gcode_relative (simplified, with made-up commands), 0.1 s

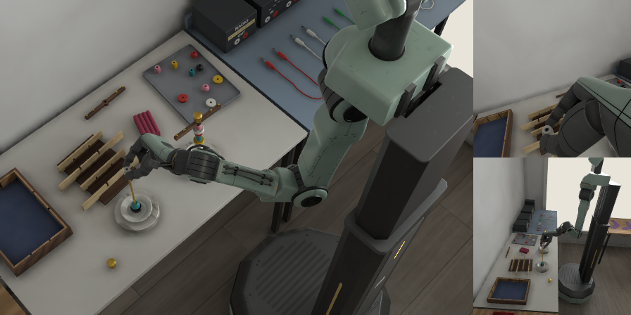R 453 354 263, 38 58 -72, 84 -55 0, 8, tips 19 33 149, 22 67 151, 8 54 76, -13 51 67. Base. Camera -325 785 1726, 35 -38 -85, -71 -70 2

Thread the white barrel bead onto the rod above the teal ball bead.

G91 G1 X-0.2 Y0.3 Z-1.4 A0.0 B0.0 C0.0 S0.0
